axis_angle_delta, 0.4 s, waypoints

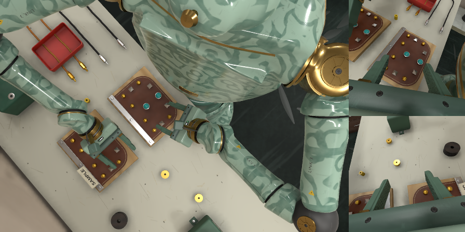R 399 -104 136, 26 72 -64, 94 -34 -1, 70. L 231 -34 140, -3 -77 -64, -100 4 -1, 70. Base. Camera 309 36 1125, -9 -5 -99, -44 90 -1

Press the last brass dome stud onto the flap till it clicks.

done
